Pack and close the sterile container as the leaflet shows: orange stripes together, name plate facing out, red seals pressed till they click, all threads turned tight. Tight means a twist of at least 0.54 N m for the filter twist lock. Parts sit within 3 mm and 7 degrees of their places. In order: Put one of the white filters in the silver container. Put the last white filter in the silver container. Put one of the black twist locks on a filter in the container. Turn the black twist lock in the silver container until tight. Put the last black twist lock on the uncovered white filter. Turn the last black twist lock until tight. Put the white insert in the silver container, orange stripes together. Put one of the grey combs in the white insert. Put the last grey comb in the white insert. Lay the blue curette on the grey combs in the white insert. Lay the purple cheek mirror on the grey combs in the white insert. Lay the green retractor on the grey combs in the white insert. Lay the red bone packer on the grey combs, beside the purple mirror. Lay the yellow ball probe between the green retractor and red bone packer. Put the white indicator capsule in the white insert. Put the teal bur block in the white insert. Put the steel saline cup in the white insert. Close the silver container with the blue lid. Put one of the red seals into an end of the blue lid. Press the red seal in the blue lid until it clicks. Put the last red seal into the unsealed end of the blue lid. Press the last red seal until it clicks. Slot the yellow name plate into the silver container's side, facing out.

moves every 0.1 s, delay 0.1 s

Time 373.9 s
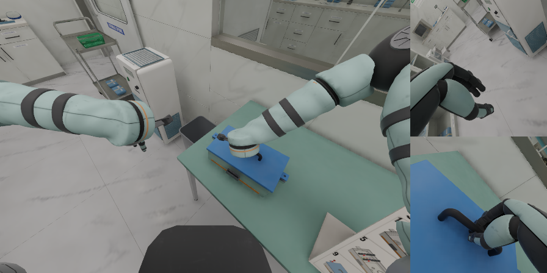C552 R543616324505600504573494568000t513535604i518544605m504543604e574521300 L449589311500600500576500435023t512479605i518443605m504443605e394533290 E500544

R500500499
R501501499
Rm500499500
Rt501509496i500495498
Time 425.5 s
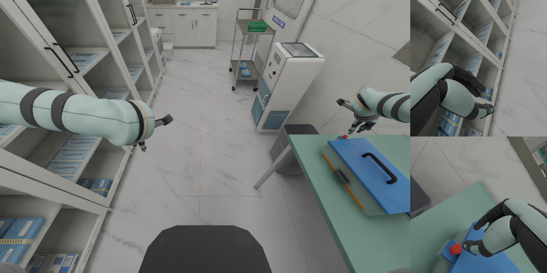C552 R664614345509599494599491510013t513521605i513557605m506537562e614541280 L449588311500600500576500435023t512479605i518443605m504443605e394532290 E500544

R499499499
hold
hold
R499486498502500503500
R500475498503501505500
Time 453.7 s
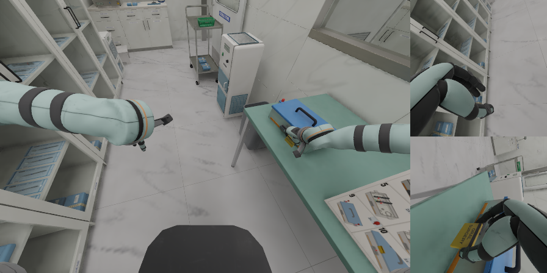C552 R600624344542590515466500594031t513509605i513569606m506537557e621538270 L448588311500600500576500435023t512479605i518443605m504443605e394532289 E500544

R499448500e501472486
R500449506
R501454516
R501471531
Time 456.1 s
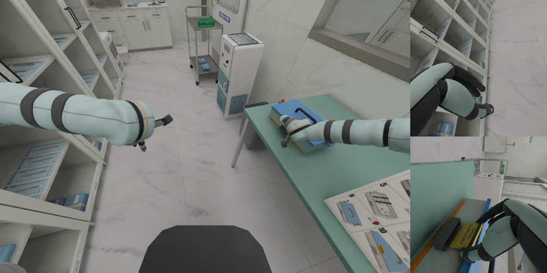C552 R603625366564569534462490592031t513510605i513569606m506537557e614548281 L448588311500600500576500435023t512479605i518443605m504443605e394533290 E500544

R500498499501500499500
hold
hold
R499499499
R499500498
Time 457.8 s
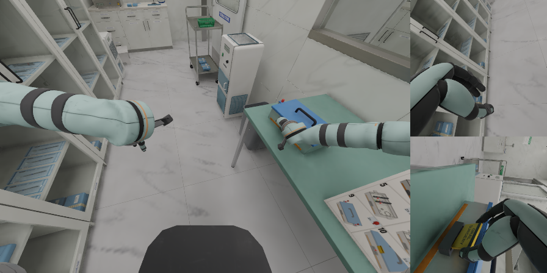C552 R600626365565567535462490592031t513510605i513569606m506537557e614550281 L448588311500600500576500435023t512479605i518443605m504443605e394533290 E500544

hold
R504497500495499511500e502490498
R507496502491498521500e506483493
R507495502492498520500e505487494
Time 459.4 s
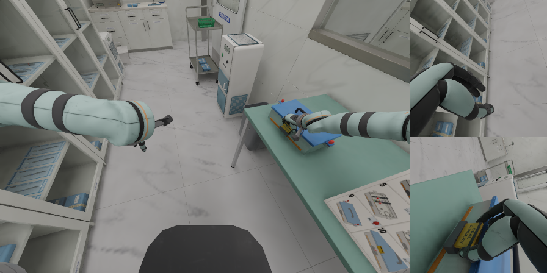C552 R604627366533592522465491593030t513510605i513570606m506537557e615542279 L448589311500600500576500435023t512479605i518443605m504443605e394533290 E500544

R499500502494500498500
R499498501497501498500t500502499i501494499
hold
R500498499
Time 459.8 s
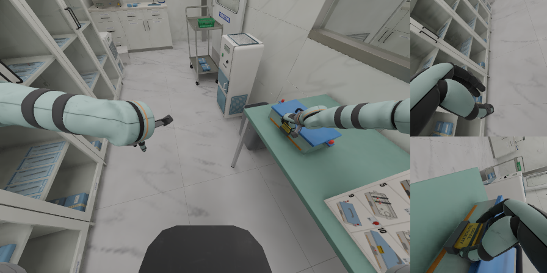C552 R605628366536592514465499594031t513510605i513569606m506537557e610538285 L448589311500600500576500435023t512479605i518443605m504443605e394533290 E500544

Rt500505500i500497500
hold
R499500499
R499501499
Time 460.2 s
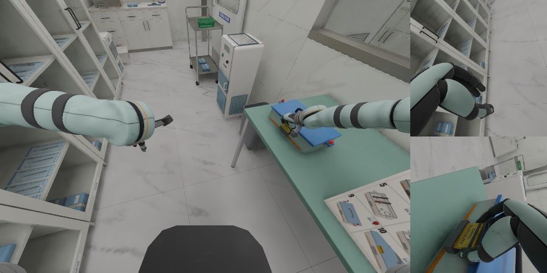C552 R605628367536592514465499594031t513509604i513569605m506537557e609538285 L448589311500600500576500435023t512479605i518443605m504443605e394533290 E500544

R499501498
R499501498t500503500
Rt500501500i500499500
R500499499t500499500i500501500
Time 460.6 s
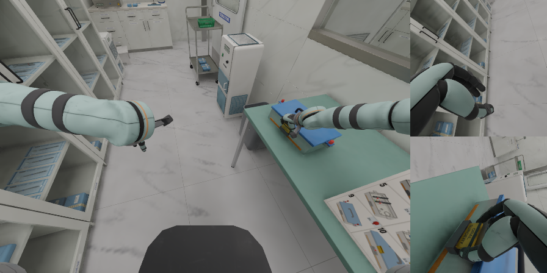C552 R604629367536592514465499594031t513510604i513569605m505537557e609539285 L448589311500600500576500435023t512479605i518443605m504443605e394533290 E500544

Rt500499500i500502500
Rt500498500i500502500
Rt500497500i500503500
Rt500495500i500504500m500500501
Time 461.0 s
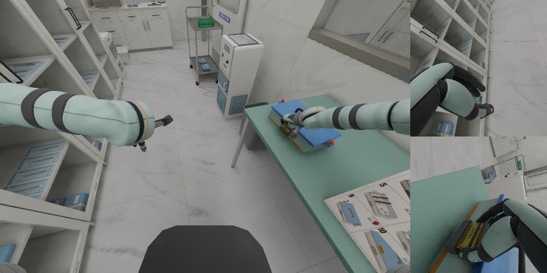C552 R605629367536592514465499594033t513508604i513571605m505537557e609539285 L448589311500600500576500435023t512479605i518443605m504443605e394533290 E500544

Rm500500502
Rm500499504
Rm500499504
Rm500500504
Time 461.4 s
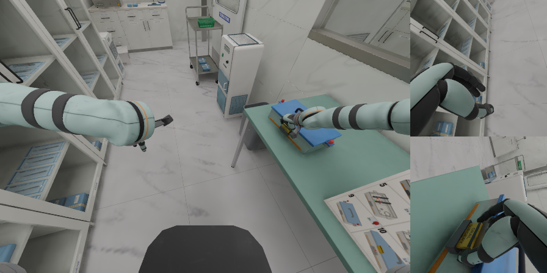C552 R605629367536592514465499594039t512504604i513575605m505536560e609539285 L448589311500600500576500435023t512479605i518443605m504443605e394533290 E500544

R498498498m500501503
hold
R496497498
R493495497m500500499
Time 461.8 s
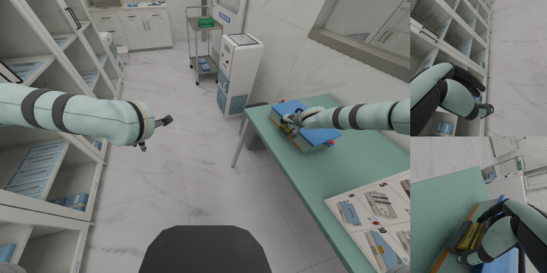C552 R604629366536592514465499594040t513503604i513575605m505537564e609539285 L448589311500600500576500435023t512479605i518443605m504443605e394533290 E500544

R490492495
R487489494
R483485492
R480482491
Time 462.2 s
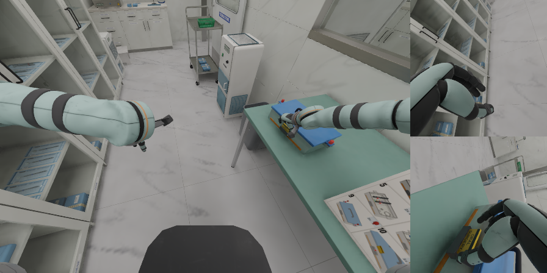C552 R600626365536592514465499594040t513503604i513575605m505537563e610537284 L448589311500600500576500435023t512479605i518443605m504443605e394533290 E500544

R479479491
R479477491
R481478492
R484480493
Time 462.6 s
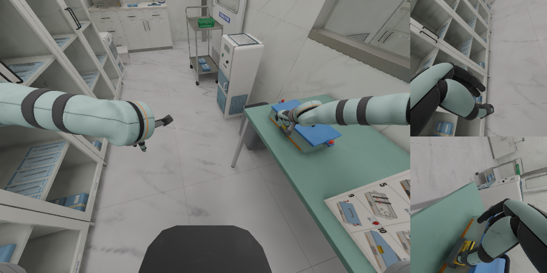C552 R591618362536592514465499594040t513503604i513575605m505537563e611531282 L448589311500600500576500435023t512479605i518443605m504443605e394533290 E500544

R489484495
R493489497e495492502
R497494498
hold
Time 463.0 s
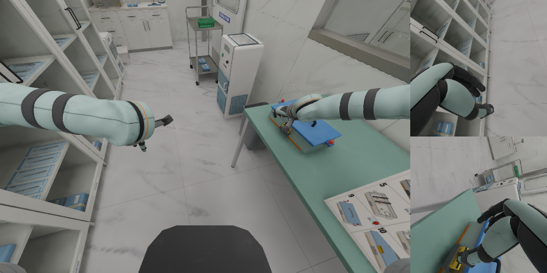C552 R586611360536592514465499594040t513503604i513575605m505537563e610526281 L448589311500600500576500435023t512479605i518443605m504443605e394533290 E500544

hold
hold
hold
hold
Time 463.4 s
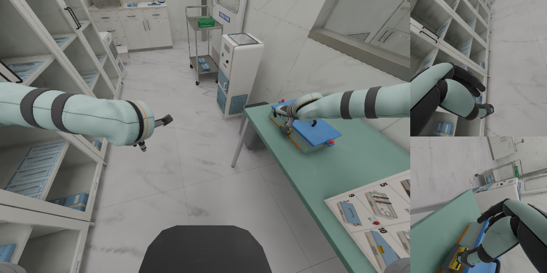C552 R586611360536592514465499594040t513503604i513575605m505537563e610526281 L448588311500600500576500435023t512479605i518443605m504443605e394533290 E500544

hold
hold
hold
hold
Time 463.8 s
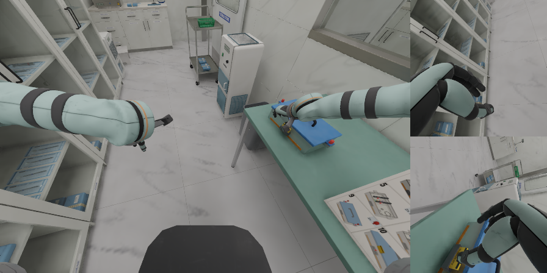C552 R586611360536592514465499594040t513503604i513575605m505537563e610526281 L448588311500600500576500435023t512479605i518443605m504443605e394533290 E500544

done
